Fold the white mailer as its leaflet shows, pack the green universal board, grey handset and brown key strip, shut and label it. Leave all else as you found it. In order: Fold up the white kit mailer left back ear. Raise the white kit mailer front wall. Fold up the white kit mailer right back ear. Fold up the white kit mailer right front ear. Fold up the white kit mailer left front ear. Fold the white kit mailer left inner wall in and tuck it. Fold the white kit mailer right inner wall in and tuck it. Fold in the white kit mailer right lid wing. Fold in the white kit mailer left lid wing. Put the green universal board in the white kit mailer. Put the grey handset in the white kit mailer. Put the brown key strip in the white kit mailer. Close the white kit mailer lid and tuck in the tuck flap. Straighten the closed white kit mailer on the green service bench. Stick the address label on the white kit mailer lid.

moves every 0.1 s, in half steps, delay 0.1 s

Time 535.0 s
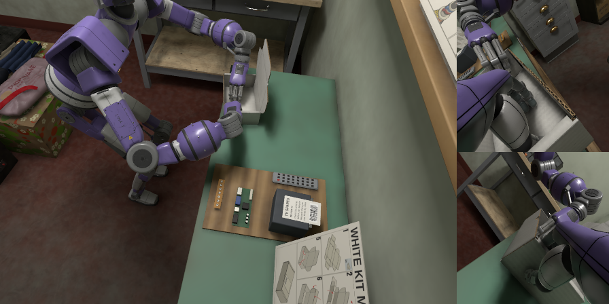C554 R518719448528590533487470594007t516544622i521566624m504566624r488566621e444693382 L518723489501600499518501598050t515485624i521420625m504420625r487419621e474689564

Lt500494500
Rt503526486
R499500512500500500500t503524488i500491498m500496499 Lt500494501
R496500515494504501500t502520490i500494498m500498499 Lt500495501
R495500516487506500500t502517492i500495499m500499499
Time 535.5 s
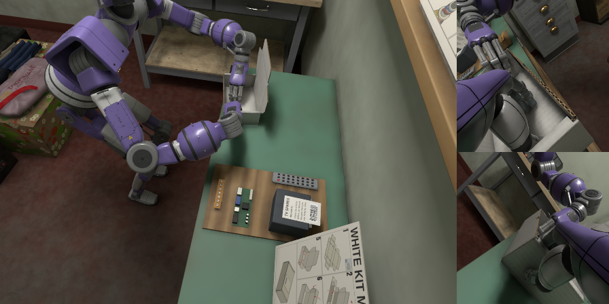C554 R518719448528590533486470594007t516544622i521566624m504566624r488566621e444693382 L518723489501600499518501598051t515485624i521419625m504420625r487419621e474689564

R497502518480508500500t501515494i500497499
R497504518476508499500t501514494i500498499m499500500
R498510516477508500500
R499514514480506500500t502516493i500498499m500499500r500502501 Lt500493499
R500516513484504501500t503517492i499497499m501498499
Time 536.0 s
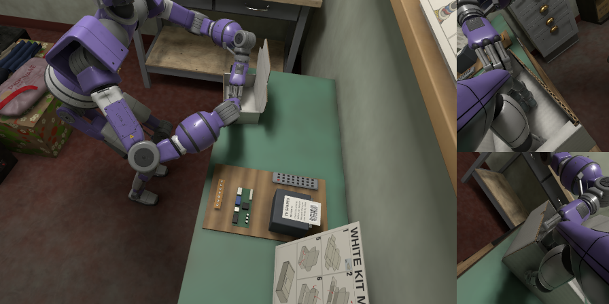C554 R517719449531594515493487599008t515543622i521566623m504566624r488565621e446690381 L518723489501600499518501598053t515487625i521419625m504420625r487419621e474689564

R499520512489502502500t503519491i499495499m501496498
R499518512t504521490i500493499r500501500
Rt504525487i500491498m500496499
Rt505527485i500490497m500496499
Rt505526486r500499499 Lt500492499
Rt505527485r500498499
R500514510503498502500t505528485i500489497m500495499r500498499
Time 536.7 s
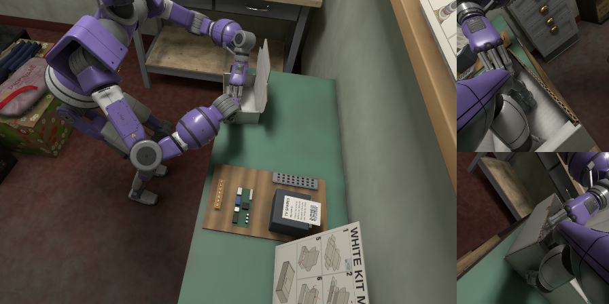C554 R517720449531595506496495600006t514544622i521565623m504565623r488567621e447690382 L518723489501600499518501598053t515488624i521419625m504420625r487419621e474689564

R500514507509496502500t505528484r500497500 Lt500491500
R500512507516494502500r500498500
R499512504520492503500r500501500
R499508504525490504500m500496498r500504501
R499508504526490502500t505525486r500502500 Lt500490500
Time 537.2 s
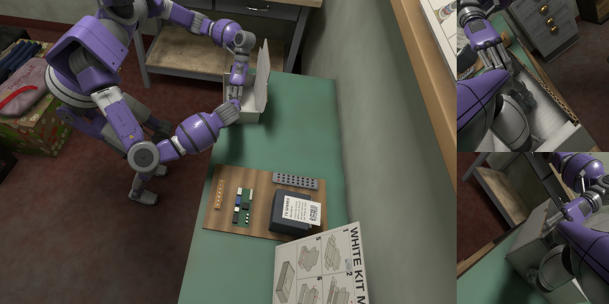C554 R517721448530594518492484598003t514546620i521564624m504565624r488566621e445691381 L518723489501600499518501598053t515488624i521419625m504420625r487419621e474689564

R500506507519494502500i499489496r500498500
Rm501494498r500496499
hold
Rr500501500
Rm500494497
Lt500490500
R498504509500498500500t505523487r500497499
R500504507490498500500
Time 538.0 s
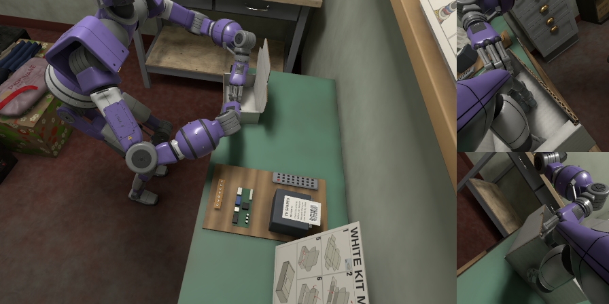C554 R517721448529592527490474596003t514547620i521565624m504565624r487568621e444692382 L518723489501600499518501598053t515487624i521419625m504420625r487419621e474689564

R500504507479498501500
R498504509472498501500
R498504509467498500500i500487496r500499500
R498504509464498501500
R498506509464500501500e534476508
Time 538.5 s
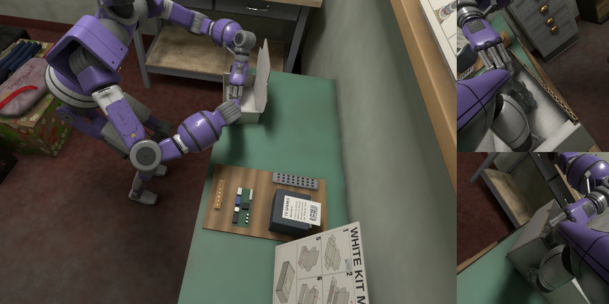C554 R517721448530595510489493599003t514547620i521566624m504565623r487565620e448689382 L518723490501600499518501598052t515487625i521419625m504420625r487419621e474689564

R498506509472500501500t505525487i499485495m500493498r501497500 Lt500491499
R498506506477500500500
R499508504487498500500
Rt504528485i500484495m500493498r500497499
Rr500498500
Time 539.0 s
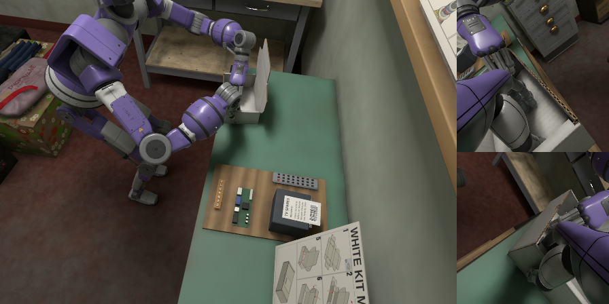C554 R517720449530595489489515598003t515546621i520565624m504564623r488563621e454685384 L518723490501600499518501598052t515486624i521419625m504420625r487419621e474689564

R499508502499500502500
Rt504528484r499500500
Rr500502500
Rt504525486i500487496m501494498 L498512499
Rt502519490i501491497m501496499r500501500 L500492497
R499506502t501515494i501493499m501498500r500499500 L501464496
Rt501511495i500495499m500499500 L505430494t500499500
R499504502t500509496i500496499 L508414489496498499500t500506500
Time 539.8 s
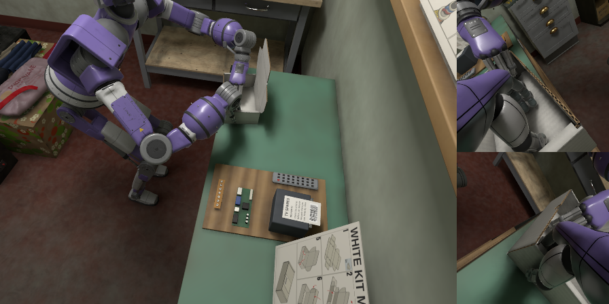C554 R517720449530595489489515598004t515546622i521566624m504564624r488564621e454685384 L518721489500600498518502598045t515479624i521419625m504420625r487419621e475688564

Rt500508497m500499500r500501500 L524426465491490496500t500508501
Rt500507497i500496499 L538442441485482494500
Rr500499500 L548464421482478491500t500503500
Rt499506498i500497500m500499500r500499500 L548480413480476490500
L534494413484482491500
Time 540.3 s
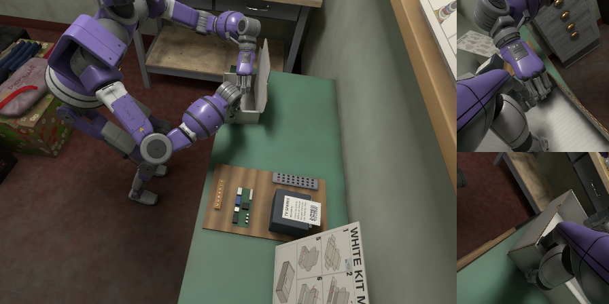C554 R517720449530595489489515598005t515545622i521566624m504565624r488564621e455685384 L525704478505599489507510599052t515486625i521419625m504420625r487419621e482686557

L516506422
L507518445497498498500
L503522467
L500518487
hold
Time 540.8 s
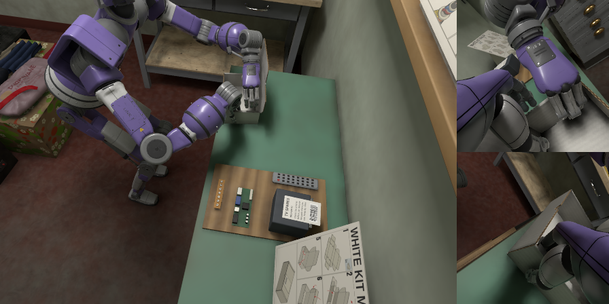C554 R517720449530595489489515598006t515545623i521567625m504565624r488563621e455685384 L530705461510598483500517598052t515487624i521419625m504420625r487419621e485689546

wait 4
L502502501
hold
hold
hold
L501504498
L500508497
L500512497
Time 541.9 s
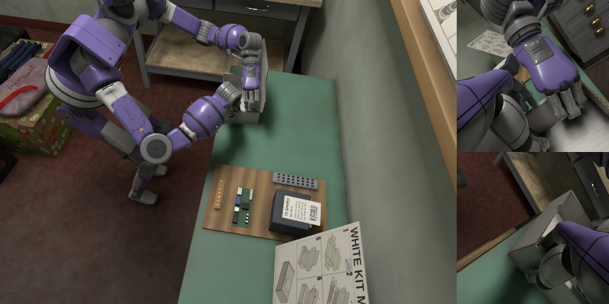C554 R517720449530595489489515598006t515545623i521567625m504565624r488563621e455685384 L530706460510598482500518598052t515487624i521419625m504420625r487419621e484689545

L500512500
L502512501
Rt499506498 L502516501
L500518500i499501501
L500520500m500500501
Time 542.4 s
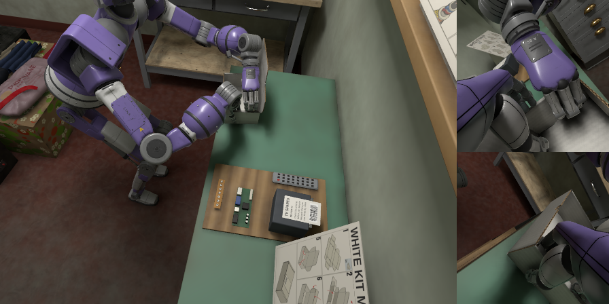C554 R517720449530595489489515598006t514544623i521567625m504565624r488563621e455685384 L530708460510598481500519598053t515487624i521419625m504420625r487419621e484690545

Rt499507497 L502520501
Li500502501
hold
hold
L502524501i500503500
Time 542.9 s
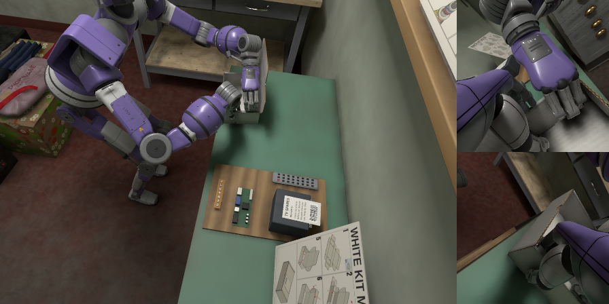C554 R517720449530595489489515598006t514544623i521566625m504565624r488563621e455685384 L530708460511597480500520598053t515486624i521418626m504419625r487419621e483691545

L502528504
L502532504
L502534504
Li500504500
Lm500501501
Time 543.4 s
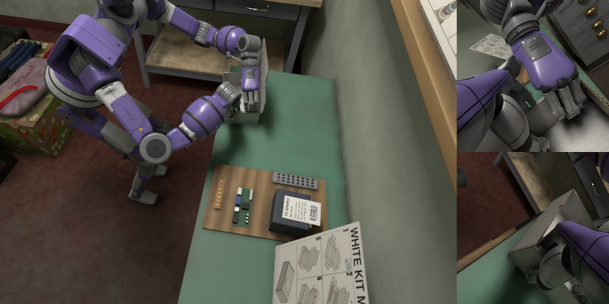C554 R517720449530595489489515598006t514544623i521566625m504565624r488563621e455685384 L530708460511597478501522598053t515486624i521418625m504419625r487419621e483691546

Li500505501
Rt500508497 Lm500502501
Li500506501
R502508501m500500501
R502512501 Li500507500
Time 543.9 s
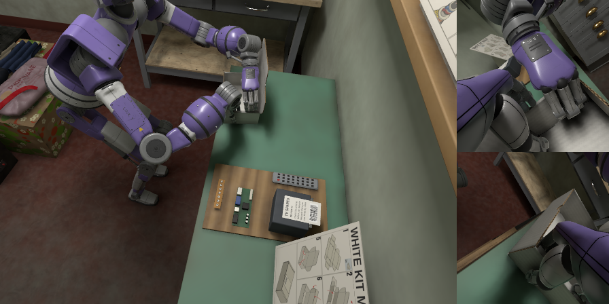C554 R517720449530595489489515598006t514544623i521566625m504565624r488563621e455685384 L530708460511597478500522597053t515486624i521418626m504419625r487419621e483691546

R502514501
R503516500
R503514500t501508497m500499499
R502512501 Li501507500
R502510501
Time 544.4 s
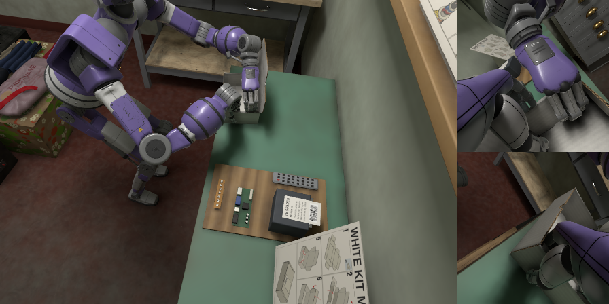C554 R517722449530595489489515598006t513544623i521567625m504565625r488563621e454685384 L530708460511597478500522597052t515486624i521419626m504420625r487419621e483691546

Rt502508498
hold
hold
L500526503
L500516503
Rt502509496i500496499m500499500 L500508503i500507499
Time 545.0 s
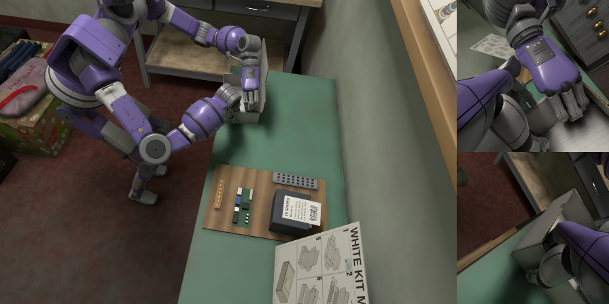C554 R517722449530595489489515598006t514545623i521566624m504565625r488563621e454685384 L530708460511597478500522598052t515486624i521419626m504420625r487419621e483691546

L500502503507500500500
L502500504496502502500m499500500
L502502507482502504500
L502506507475504503500i500500501m500499499
L502510504473504502500i500495501
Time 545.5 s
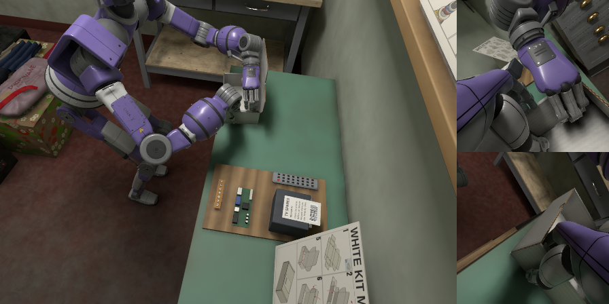C554 R517722449530595489489515598005t514545623i521566624m504565625r488563621e454686384 L530708460508596472501528596048t515486624i521426625m503421626r487419621e482692547

L502508501483502502500i500495500
Li500496500
hold
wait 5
L500504497
L498506496
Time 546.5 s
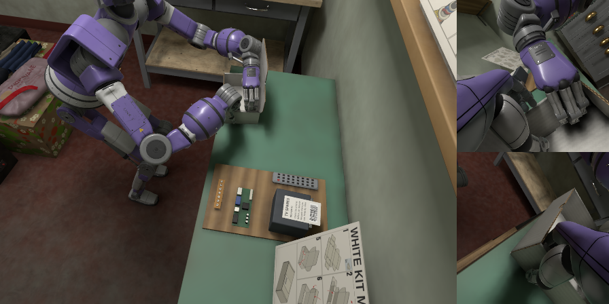C554 R517722449530595489489515598005t514545623i521566624m504565625r488563621e454685384 L530709460507593463502537593052t515487624i521420626m504420625r487419621e478695548

L498512496
L498514499
L500520500500502500500m500500501
L500526500
L500530500
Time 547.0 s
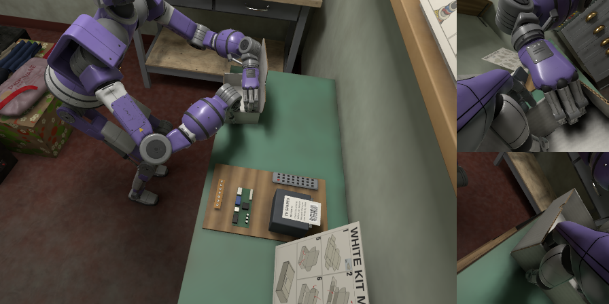C554 R517722449530595489489515598006t514545623i521566624m504565625r488563621e454685384 L530710460507592461502539592053t515487624i521419625m504419624r487419621e478696547

L500534500i500502500
Li500503500
Li500505500m500504502
hold
Li500506500m501506502
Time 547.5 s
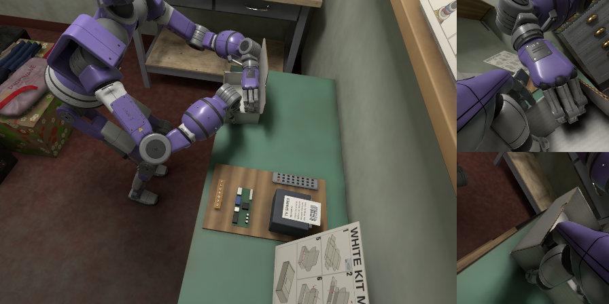C554 R517722449530595489489515598006t514544623i521566624m504565625r488563621e454685384 L530710460508591459503541591056t515487624i521416625m504416624r487419621e477696547

Li500507500
L500528500i500507500m501507502
L500520500i500508500
L499512502m500506502
L499506502m500505502
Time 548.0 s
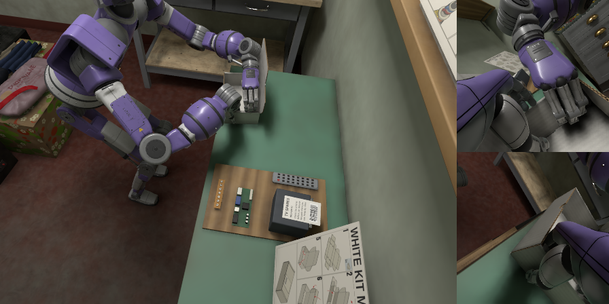C554 R517722449530595489489515598006t514544623i521566624m504565625r488563621e454686384 L530710460508591459503541591053t515487624i521419626m504419625r487419621e477696547

L499500502508500503500
Rt502510497i500497500 L498494503
L496494502
Li500497500m500502499
L500498500i500496500m500497499
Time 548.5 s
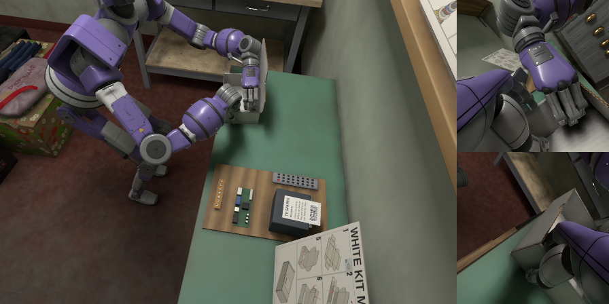C554 R517722449530595489489515598005t514545623i521566624m504565625r488563621e454685384 L529709460506592462502538592048t515487624i521425625m504424627r487419621e478695548

Li500496500m500496499
hold
hold
Li500499500
L502500501
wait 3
R500504503t501506498i500499500m500499500 L499496502
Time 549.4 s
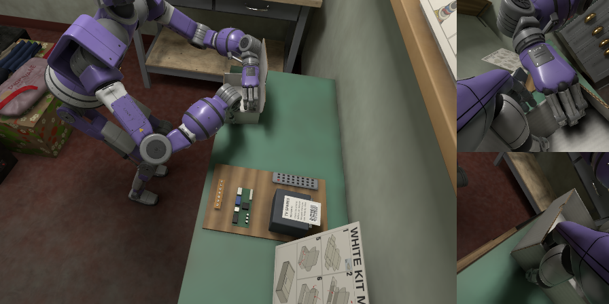C554 R517722449530595489489515598005t514545623i521566625m504565625r488563621e454685384 L529708460506592462502538593052t515486624i521420625m504420626r487419621e478695548

R500502503t500501500i500499500m500499500 L495490504
R501500506t500499500i500501500m500501500r500501500
R501500506t500499500i500502500m500502500r500502500
R501500506t500498500i500503500m500503500r500503500
Rt500498500i500503500m500503500r500503500
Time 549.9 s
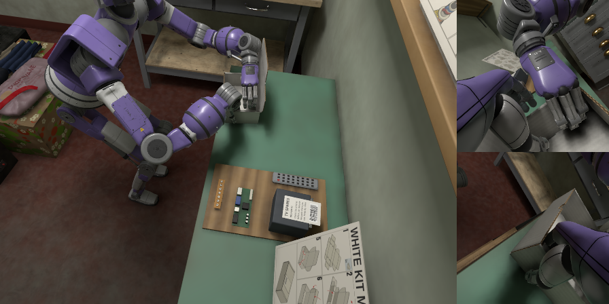C554 R517722450530595489489515598009t514543624i521568625m504566625r488564621e455685385 L528707461506592462502538593052t515487624i521420625m504420626r487419621e478695549

R499498502t500489500i500507500m500505500r500505500
Rt501485500i500507501m500503500r500503500
R500500500m500500501r500501501
Ri500500501m500497500r500499501
Rm500496500
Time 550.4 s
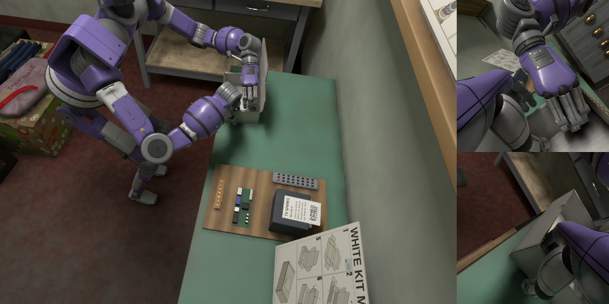C554 R517722450530595489489515598029t515528624i521575625m504570626r488569622e455685385 L528707461506592462502538593052t515487624i521420625m504420626r487419621e478695549

hold
Ri500496500m500499500 L500498503t500497500i500503500m500503499r500503500
Ri500494500 L498492519509500502500t500491500i500508500m500509499r500508500
R501498498t500502500i500497499m500499500 L493486540519498502500t500488500i500512500m500512500r500512500
R501478498t501508498i500495498m500498499 L489482564526498502500t500496500i500502500m500501500r500506500
R503454500t500499501i500498500m500501500 L487480583529498505500t501485497i500508498m500503499r500505500
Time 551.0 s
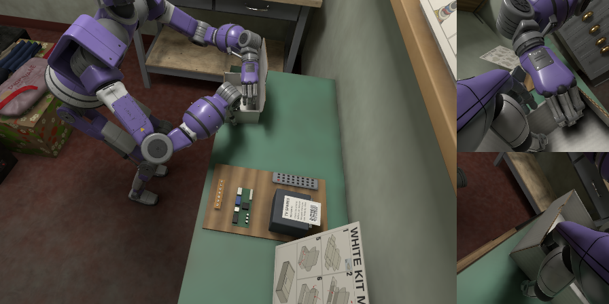C554 R517722450530595489489515598026t515527624i521569626m504567625r488568622e455685385 L528705465506595468501532595037t515479624i521427625m504428625r487426622e479692551

R509438502504504508500t500497501m500501500 L488484599526500505500t500499500i500504500m500503500r500503500
R513434502507508518500 L488488609524500505500t500498500m500504500
R518448503511510526500 L488494612520500507500t500500501i500500501m500500501
R518462503513512530500 L488494612518500506500t501482495i499509497m500504498
R517476501514512528500 L491498598516500505500t500499500i500502500m500501500
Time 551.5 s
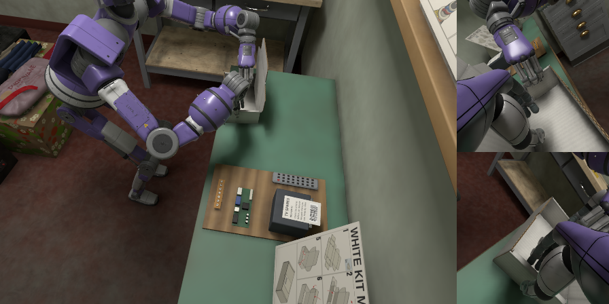C554 R519708450519598492492510599025t515527624i521568626m504567625r488568622e461680386 L524702491503599490500510599026t515473624i521433625m504431625r488432621e477684567

R516480499511512526500 L490502586515500504500t499505501i500498500
R517492488507508518500 L494514564510500503500t499511503
R516502479504504508500 L499522542
R510506480 L500518520
L500508507
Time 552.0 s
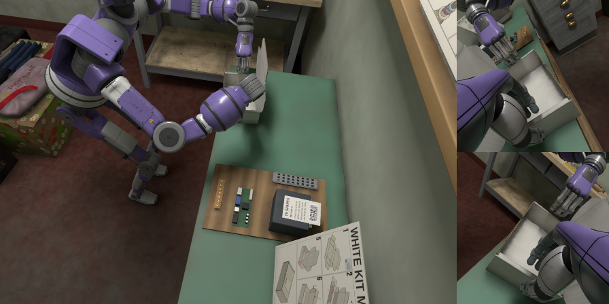C554 R522704449500600500499500600025t515526624i521568626m504567625r488568622e465677390 L523704511500600500499500600026t515473624i521433625m504433625r488432621e470679577

hold
hold
hold
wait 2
R497498500
hold
